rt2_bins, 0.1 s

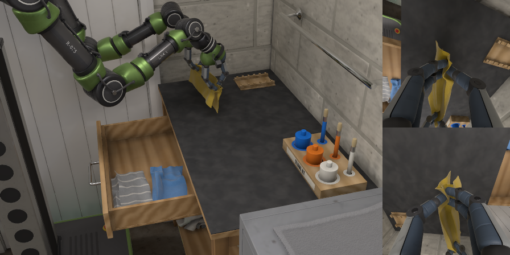R 622 16 935, 8 0 -100, -99 -8 -8, 0, tips 0 -6 145, 12 6 146, -12 6 147. L 599 197 936, 9 0 -100, 98 20 9, 0, tips 0 6 145, 12 -6 146, -12 -8 147. Base. Camera 251 -1362 1649, 17 83 -53, 97 -22 -5

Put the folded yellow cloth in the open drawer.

0 130 119 129 128 127 125 255 128 128 128 128 128 128 128 128 128 133 118 129 129 125 124 255 128 128 128 128 128 128 128 128 128 128 128 128
